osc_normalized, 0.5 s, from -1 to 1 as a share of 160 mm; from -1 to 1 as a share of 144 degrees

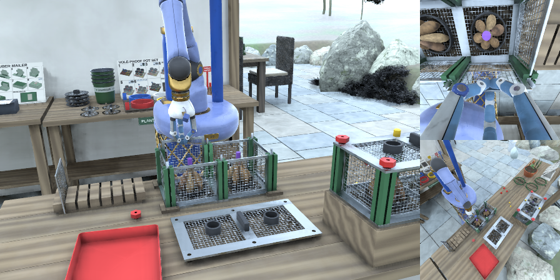R 326 -90 163, -9 1 -100, -53 -85 4, 1, tips 0 -7 146, 6 3 146, -11 6 147. Base. Camera 1535 -316 584, -91 24 -33, 27 96 -3

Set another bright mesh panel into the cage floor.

[0.003, -0.001, -0.183, 0.000, 0.000, 0.000, 1.00, 0.000, 0.000, 0.000, 0.000, 0.000, 0.000, 0.000, 0.000, 0.000, 0.000, 0.000, 0.000]
